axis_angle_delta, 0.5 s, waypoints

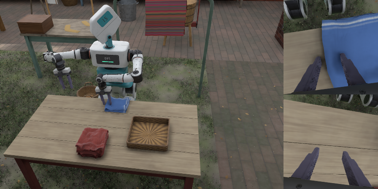R 403 -286 972, 10 15 -98, 0 99 15, 60. L 360 20 796, 0 11 -99, 0 99 11, 50. Base. Camera 1912 597 2106, -79 -14 -60, -15 99 -3

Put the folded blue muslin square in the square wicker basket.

right position: 0.0 0.0 0.0
left position: 0.0 0.7 -0.3; rotation: 1.00 0.05 -0.01 2.9; gripper: 3.6
base: 0.0 0.0 0.0
